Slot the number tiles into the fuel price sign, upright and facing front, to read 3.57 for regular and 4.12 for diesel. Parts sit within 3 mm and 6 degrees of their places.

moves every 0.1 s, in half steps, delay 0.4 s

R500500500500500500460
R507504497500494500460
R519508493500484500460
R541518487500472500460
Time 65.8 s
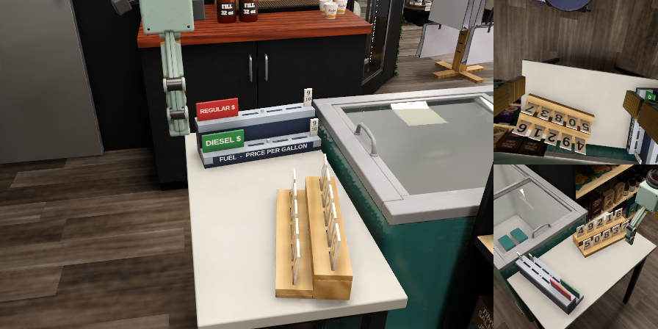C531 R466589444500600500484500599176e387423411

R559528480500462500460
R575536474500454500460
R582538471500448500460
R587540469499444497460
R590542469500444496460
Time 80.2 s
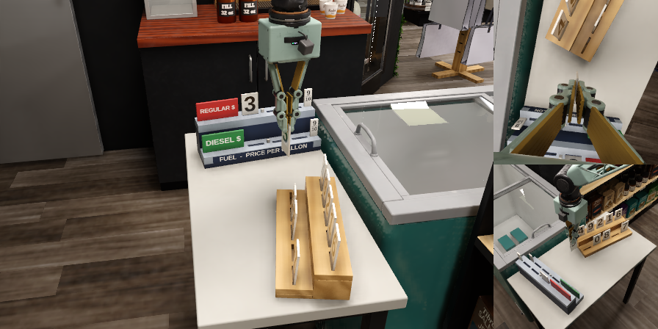C531 R521619502500600499409499459002e434473452

R494466602503430499500
R492470601503432499500
R494478597503432499500
R495490591503432499500
R496514571503440499500
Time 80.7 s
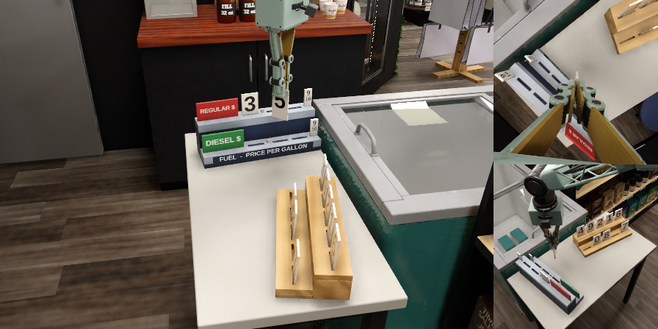C531 R518608530500600499454499411002e431481467

R499532544503452499500
R500540519504466500500
R501536506504478500500
R501522498503490499500
hold
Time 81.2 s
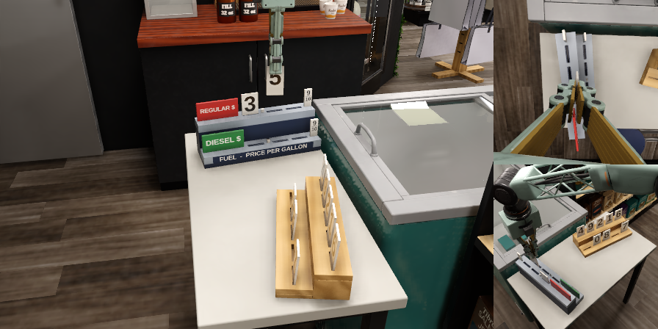C531 R516606553500600498514498401002e430494479

hold
hold
R499512502
R501522503
R502528501
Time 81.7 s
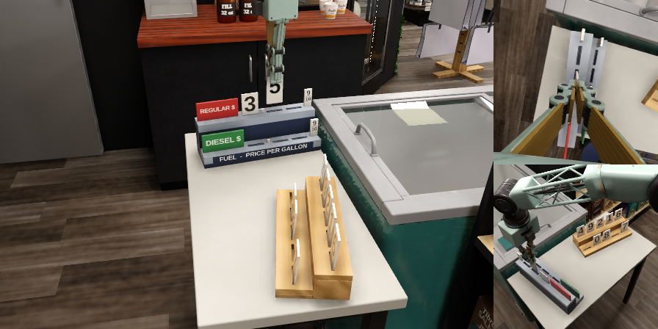C531 R517612554500600500527500404002e431495479

R500524500
R500520500
R500520500
R500522500
R500522500
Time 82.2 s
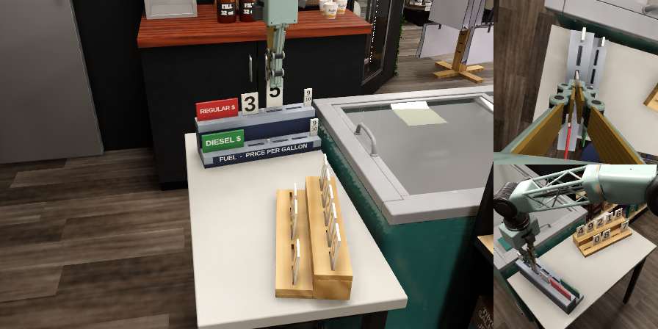C531 R517617554500600500527500404002e432498480

R500520500
R500514500
R500506500
R500502500
hold
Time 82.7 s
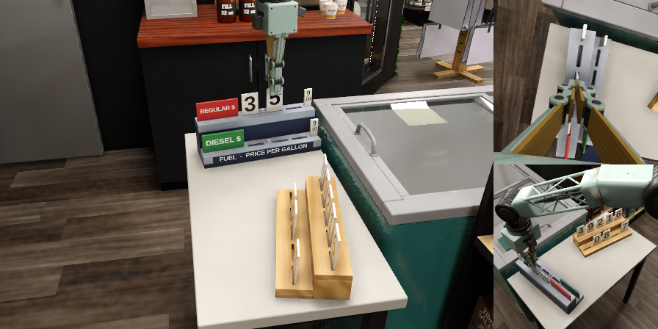C531 R517623554500600500527500404002e433500481

hold
R500502500500500500510
R500502500500500500509
hold
hold
hold
